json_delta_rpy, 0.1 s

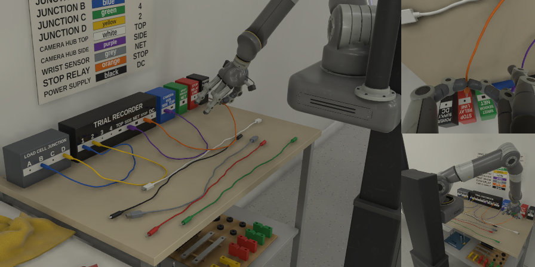R 627 -279 71, 39 5 -92, 22 97 14, 0, tips 0 -15 158, 30 95 176, 0 8 161, -30 94 176. Base. Camera -388 1323 761, 52 -76 -40, -82 -58 3

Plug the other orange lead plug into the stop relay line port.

{"arm": {"position": {"x": 12.7, "y": -9.0, "z": -3.6}, "rotation": {"roll": 0.6, "pitch": 0.4, "yaw": 4.3}}}
